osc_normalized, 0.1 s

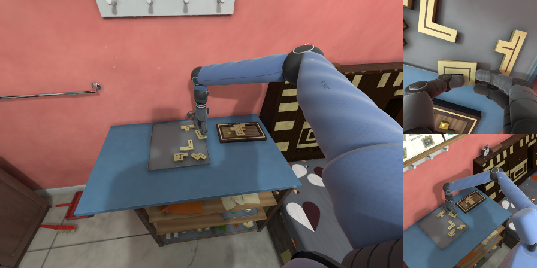R 897 -187 42, 0 1 -100, 99 15 0, 17, tips 0 -21 159, 15 19 160, -15 19 160. Base. Camera 140 -23 731, 71 -16 -68, -22 -98 0

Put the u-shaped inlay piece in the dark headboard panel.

[-0.031, -0.103, 0.025, 0.001, -0.004, 0.227, 0.97, 0.000, 0.000, 0.000, 0.000, 0.000, 0.000, 0.000, 0.000, 0.000, 0.000, 0.000, 0.000]
